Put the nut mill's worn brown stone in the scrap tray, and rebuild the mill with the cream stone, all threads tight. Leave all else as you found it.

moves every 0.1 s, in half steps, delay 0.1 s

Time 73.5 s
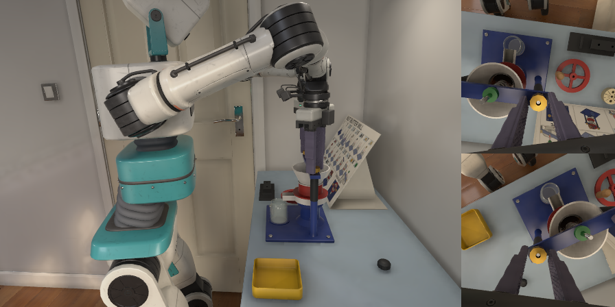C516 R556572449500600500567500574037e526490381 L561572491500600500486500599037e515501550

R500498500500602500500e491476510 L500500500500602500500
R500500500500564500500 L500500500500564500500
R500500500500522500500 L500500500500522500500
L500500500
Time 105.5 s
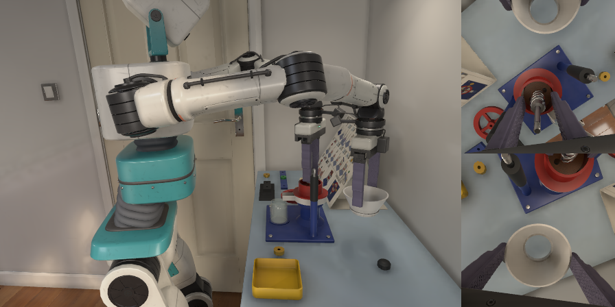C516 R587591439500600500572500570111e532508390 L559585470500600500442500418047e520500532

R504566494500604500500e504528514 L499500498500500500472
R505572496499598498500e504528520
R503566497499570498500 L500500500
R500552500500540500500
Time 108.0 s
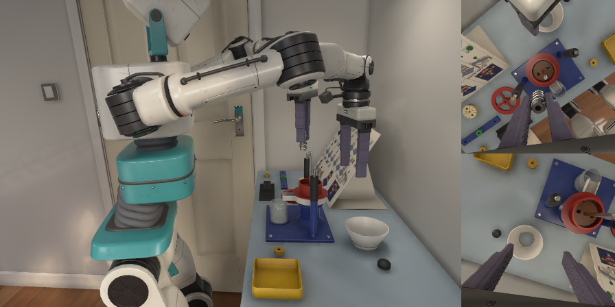C516 R581572446501600500496500600088e530499390 L555558479500600500442500418026e513487544

R478456525500396500500 L469578570501502502500e479532563
R477458527500396500500 L473582564e479534557
R475460528500394500500 L474586557e483538546
R471464530501394502500 L478592551e486540539
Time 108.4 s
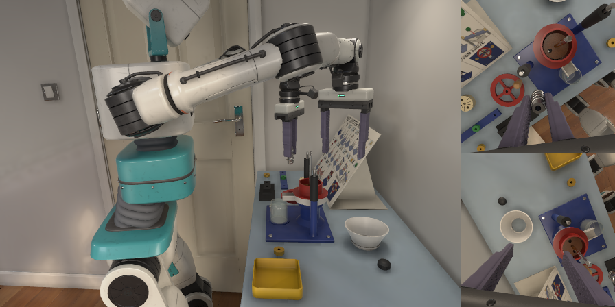C516 R575561452501600500419500558088e530495392 L547576497500600500441500419026e508494559

R470468532501396502500 L481596543e492544527
R468476537500396500500 L484598535500502500500e494546522
R464492539500394500500 L489602526e502546510
R464508539500394500500 L493598518
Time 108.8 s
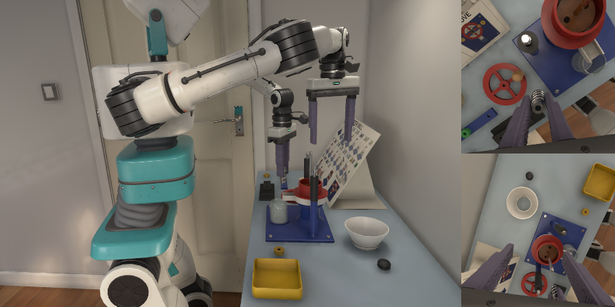C516 R568554460500600500402500482088e529494396 L543597506499600500441500419026e505503566

R469530535500396500500 L497578508
R475548528500396500500 L499556503
R481558521500394500500 L500532500
R485564515498394501500 L500514500499500498521
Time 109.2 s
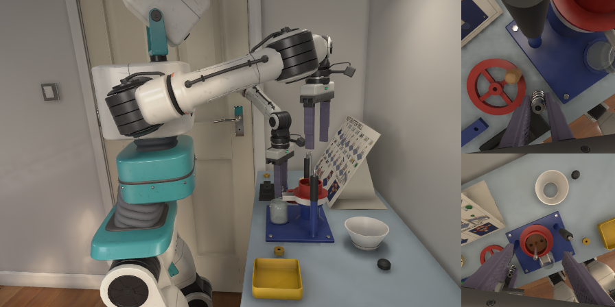C516 R561560467501600500445501417088e531498399 L542615509499600500441500419026e507512565

R489572511499396503500 L500504500
R492580508501398502500
R495590504502404499500
R498592501500418500500
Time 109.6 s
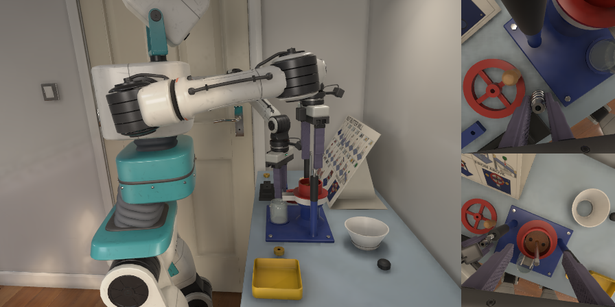C516 R559575470500600500521500402088e532508400 L542617509500600500441500420026e507513565

R500576500500452500500
R500556500500484500500
R500534500
R500516500500500500460e501498502
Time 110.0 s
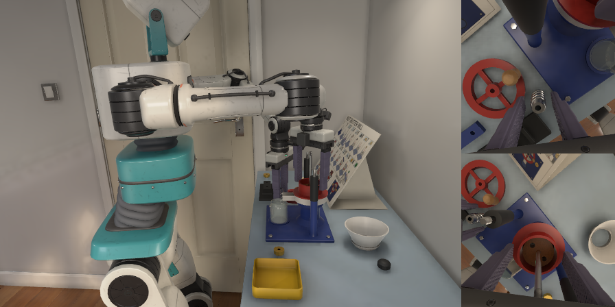C516 R558591470500600500557500418088e533517400 L542617509500600500441500419047e507513565

R500504500502500499460e500494500
R500500500499500498460
R500500500500500500460
R500500500500500500490
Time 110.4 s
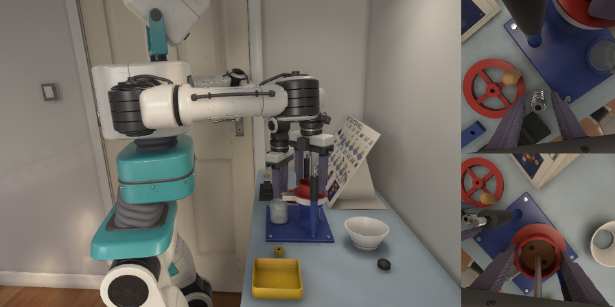C516 R558594470500600500557500418071e533517401 L542617509500600500441500419047e507513565

R500500500500500500490
R500500500500500500490
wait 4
R500482500
R500462500
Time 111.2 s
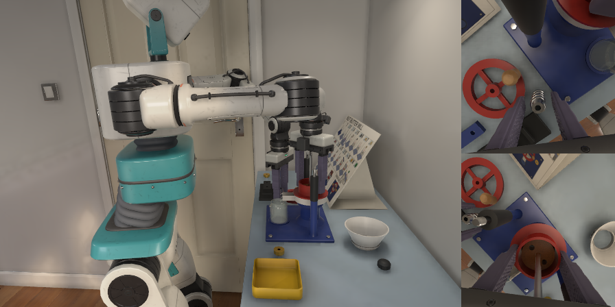C516 R558594470500600500557500418071e533517400 L542617509500600500441500419047e507513565

R500440500
R500426500
R500420500
R500420500
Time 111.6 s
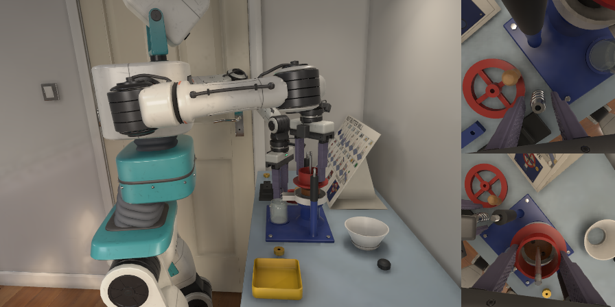C516 R559583470500600500557500418071e533511400 L542617509500600500441500419047e507513565

R500422500
R500422500
R500426500
R499432498
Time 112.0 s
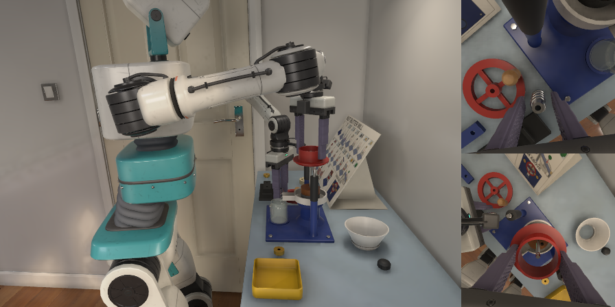C516 R559565470500600500557500418071e532502400 L542617509500600500441500419047e507513565

R500444485500502500500
R500454465500504500500
R501470436500508500500
R500486413500510500500
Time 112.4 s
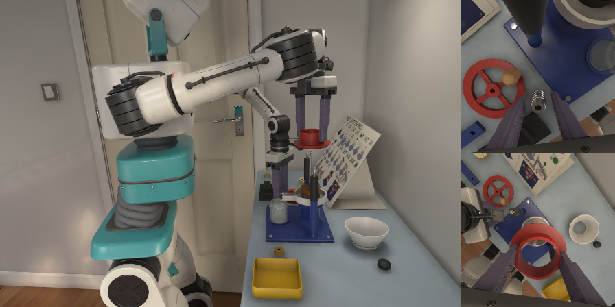C516 R559554468500600500556500417071e530496398 L542617509500600500441500419047e507513565

R499506400500510500500
R501522400499512503500
R501540404499514503500e481518415
R499554411498514501500
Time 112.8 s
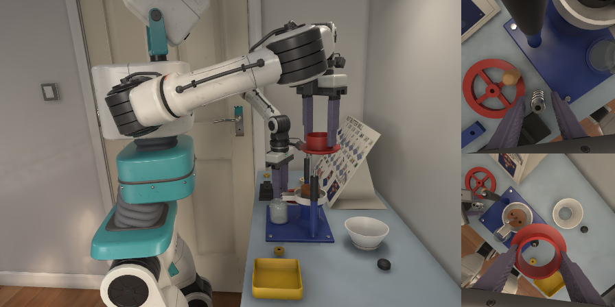C516 R559553446500600501549500413071e528498378 L542617509500600500441500419047e507513565

R499566420498514501500
R501576430500514500500
R500586439500514500500
R500590448498516501500
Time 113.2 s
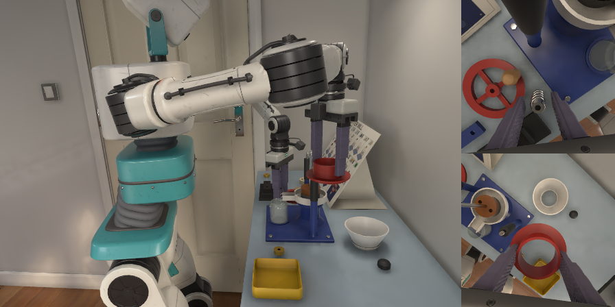C516 R559568428500600500539500408071e523505362 L542617509500600500441500419047e507513565

R500594459498516501500
R499598468500514500500
R500600474500512500500e492536486
R500602478500512500500
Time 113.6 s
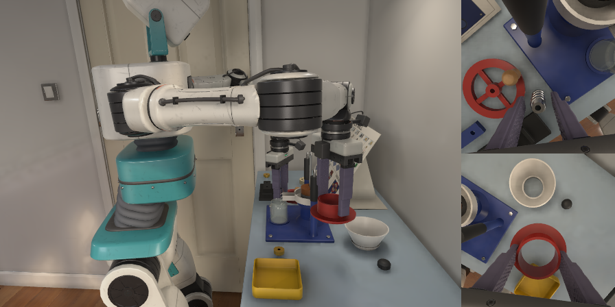C516 R559586419500600500529500404071e520515355 L542617509500600500441500419047e507513565

R501600487499510498500
R499596492499508498500
R499576498
R500554500502502499500
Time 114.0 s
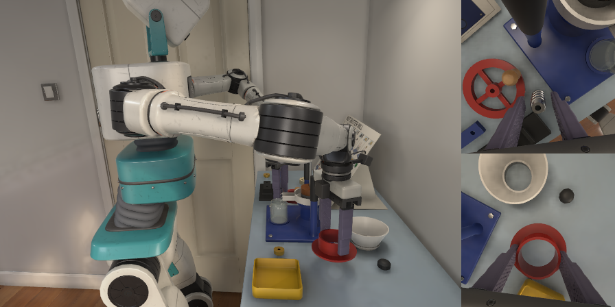C516 R559611415500600500521500402071e520524355 L542617509500600500441500419047e507513565

R500530500
R500514500500500500517
R500504500
hold
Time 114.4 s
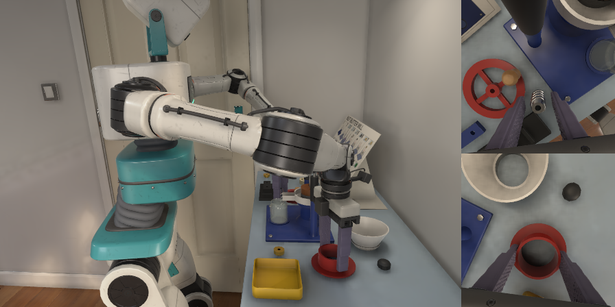C516 R559619415500600500520500402071e520528356 L542617509500600500441500419047e507513565

hold
hold
hold
R500500500
hold
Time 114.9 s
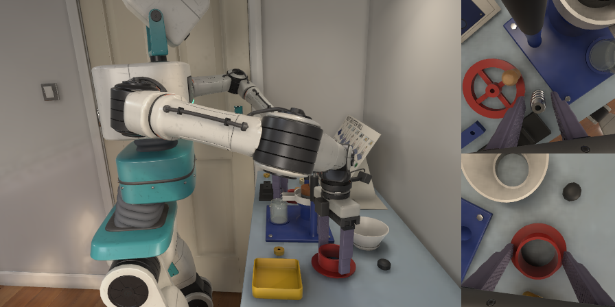C516 R559620415500600500520500402088e520528356 L542617509500600500441500419047e507513565

hold
R500478500
R500456500
R497444503
R491440510500498500486
